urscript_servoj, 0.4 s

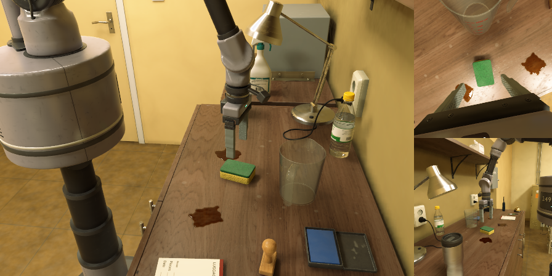R joints 43 68 89 -6 26 10, 387 -328 991, 0 1 -100, -87 -49 0, 96. Torso joints 436. Camera -181 -984 1525, 49 71 -51, 80 -59 -4
servoj([0.7466, 1.1922, 1.5613, -0.0973, 0.4580, 0.1768])
rq_move(32)
set_torso([0.436])

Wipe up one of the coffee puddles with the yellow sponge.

servoj([0.7534, 1.2098, 1.5524, -0.0999, 0.4391, 0.2066])
